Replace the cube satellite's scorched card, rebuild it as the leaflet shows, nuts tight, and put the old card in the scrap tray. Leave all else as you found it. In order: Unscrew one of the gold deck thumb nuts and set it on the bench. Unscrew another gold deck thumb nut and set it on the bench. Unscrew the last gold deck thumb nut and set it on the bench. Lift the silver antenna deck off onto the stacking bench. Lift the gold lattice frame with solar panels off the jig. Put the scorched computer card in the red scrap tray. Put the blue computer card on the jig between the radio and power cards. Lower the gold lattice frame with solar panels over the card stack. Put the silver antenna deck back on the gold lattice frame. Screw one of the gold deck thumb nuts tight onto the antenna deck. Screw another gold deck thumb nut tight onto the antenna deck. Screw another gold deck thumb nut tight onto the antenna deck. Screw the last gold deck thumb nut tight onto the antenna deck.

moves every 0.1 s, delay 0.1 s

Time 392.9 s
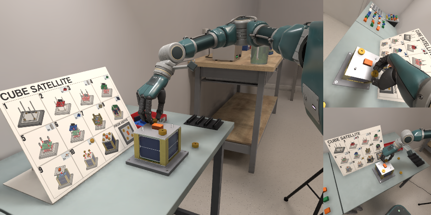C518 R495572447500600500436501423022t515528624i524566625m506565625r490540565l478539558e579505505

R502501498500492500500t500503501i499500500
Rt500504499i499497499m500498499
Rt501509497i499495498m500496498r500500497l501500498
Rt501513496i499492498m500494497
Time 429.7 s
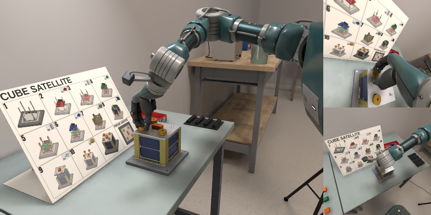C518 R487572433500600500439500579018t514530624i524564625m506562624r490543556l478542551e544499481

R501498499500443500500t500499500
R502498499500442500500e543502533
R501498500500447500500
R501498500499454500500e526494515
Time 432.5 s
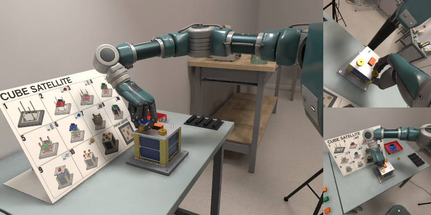C518 R487572433501600500593499463018t516531624i523564624m506563625r490541561l479540555e534512471

R501500499500526500500l500500498
R501500499500542501500r499501498l500501498e520501527
R501501499500553501500t501513496r499501498
R501500499500558500500t501511497i500497499l500501499
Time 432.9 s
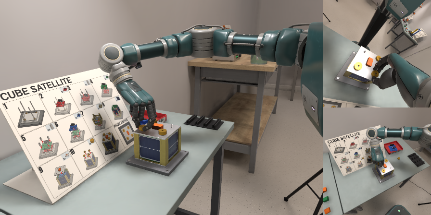C518 R487572433500600500576500435017t515531624i523563624m506563625r490541558l479540553e539512477

R501501499499560500500t502512497r500501499l500501499e540496538
R501501499499560500500
R501500500499559501500r500502499
R501500499499553501500e533484521
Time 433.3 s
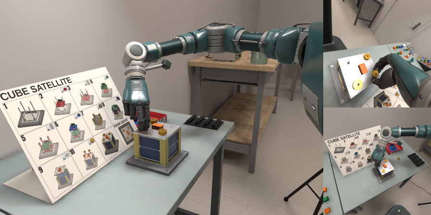C518 R487572433500600501504501400017t515531624i524563624m506563625r490542556l478542551e554510492

R501500499500547501500e523473511
R500500499500542500500
R500500499499537500500e510467499
R501500499499533500500e504470495
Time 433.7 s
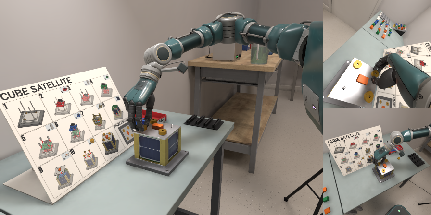C518 R487572433500600501440501420017t516531624i524564624m506563625r490543556l478542551e565501498

R501500498500531500500e501483496
R501501498500532499500t500507498i499498500m500495498e501501501
R501501498500535499500e499520505
R501500499500539500500t501509497i500497499
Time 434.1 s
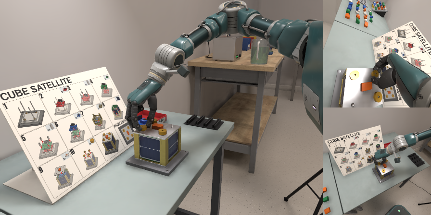C518 R487572433501600500411501454017t515531624i523564625m506563625r490543556l478542551e566494497

R501500499500544500500t501511497i500496499m500493498
R500500498501551500500t501512497
R500500498501557500500
R500500498501560500500m499493497e457499466
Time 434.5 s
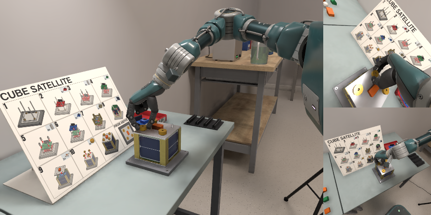C518 R487572433500600500401501512017t515531624i524563625m507564625r490543556l478542551e560499494

R500500498500558499500
R500500498500550499500
R501500499501534499500t501508498i499498500m500495499
R501499499501504499500t501502500i500499500m500499500e497499497
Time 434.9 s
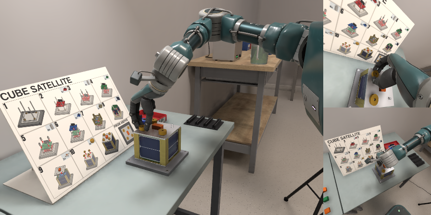C518 R487572432500600499437500578017t515531624i524563625m506563625r490543556l478542551e544500482

R501499499500476499500t501499500i500501500m500501500
R502499500500456500500t500499500i500502500m500501500e529495528
R502499501500446500500t500499500m500502500
R501497500500442500500e543501535
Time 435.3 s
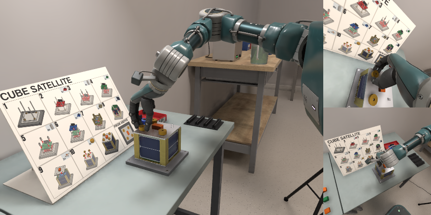C518 R487572433500600500423500564021t516529624i524565625m506564625r490543556l478542551e548499485

R501498500500443501500
R501498499499449501500e532497520
R501499499499456501500
R500498499499460501500
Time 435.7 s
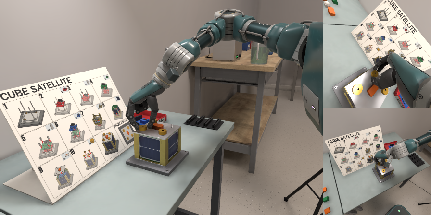C518 R488571433501600501400501493022t515529624i524566625m506566625r490543556l478542551e563499496

R500500499500463500500i500498499e508498504
R499499500500466500500
R499499499500467501500i500499500e499507501
R500499500499465501500
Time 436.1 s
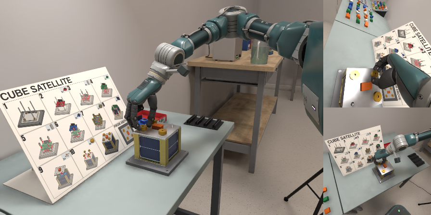C518 R487571433501600501417502444021t516529624i524565624m506566625r490543556l478542551e566497498

R500499499499463500500
R501500499500461500500
R500500498500455500500e476521488
R500500499500448500500i500499499
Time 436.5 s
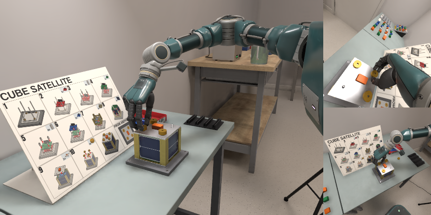C518 R487571433500600500455501411022t516529624i524566625m506566625r490543556l478542551e563506498

R500499498500443500500e461514473
R501500498500441500500
R500499498501441501500e458506462
R500500498501442500500
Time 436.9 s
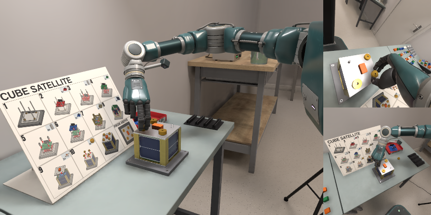C518 R487571433500600499529499404022t516529624i524565624m506566625r490543556l478542551e549512489

R501500498501448500500t499499500r500499501l500499501e467500462
R501501498502456500500t499502500i500502501m500498500r500497509l501497508
R501501500502469501500t500501500i500498501m500495500r500497510l501498508
R501502500502481500500
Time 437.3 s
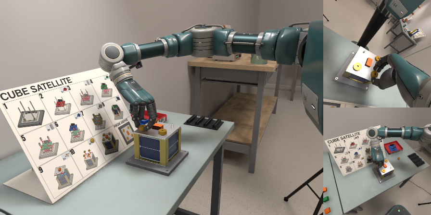C518 R487571432500600499585499447022t515528625i524566625m506566625r490541559l478540554e537512475

R501502500501491500500i500496500m500496500l500500502
Rt500503500i499500500m500499500
Rt500508498i499499499m500498498r500500499l500500499
Rt501512497i499496499m500495498r500500497l501500497
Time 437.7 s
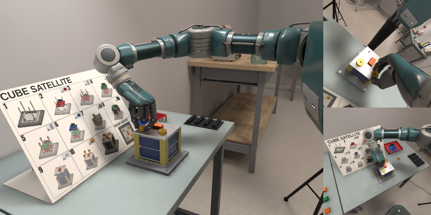C518 R487572433500600499593499463019t515529625i524564625m506562626r490540566l479539559e535513472

Rt501512497i500495499m500494498
R501500499501505500500t500509497i500496499m500495498r500500497l501501497e500497500
R501500499501518500500r500500497
R501500500500533500500t500510497i499496499r500500497l500500498
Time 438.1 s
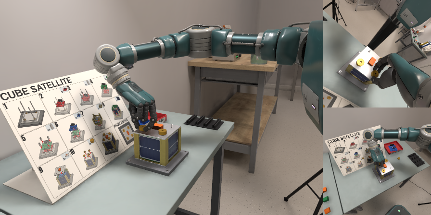C518 R487572433500600500592500461017t515531624i524563625m506562625r490540563l479539556e535512472

R501500500499547500500t501509498r500500497l500500498e524502531
R501500500499555500500t502510498l500500498
R501500500500559500500t503511497m500494498r500501497l500501498
R501500500500560501500t503512496i499494498l500501498e542494538
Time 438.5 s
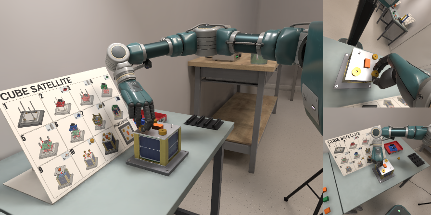C518 R487572433501600500556500417017t514531624i524563625m506562625r490540559l479540554e543512483

R501500500500560501500t503513496m500493497
R502500499499558501500r500501499l500501499
R501499499499551501500t502512497e531479518
R501499499499545501500r499501499
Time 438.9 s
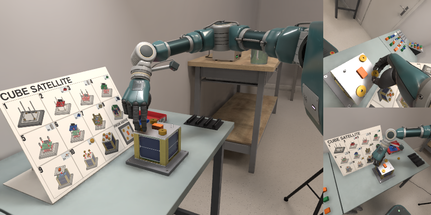C518 R487572433501600501477501403016t515532624i524564625m506562625r490541557l478541552e559509496

R501499499500540500500e513467502
R501499499500535500500
R501499498500532500500r500502499
R502500498500531500500t501510497m500494498e501491498
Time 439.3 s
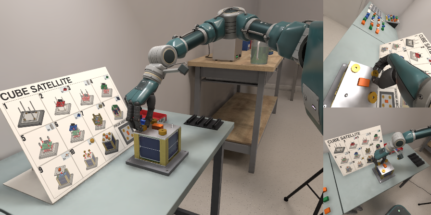C518 R487572433501600500428501431016t515532624i524564625m506562625r490542556l478542551e565496497

R502500498500533500500t501508498i499495499m500495499e500508502
R502500499500537500500
R501500498500540500500t502510497i499494498m500494497
R501500498500546500500t502511497i498493498m500493497
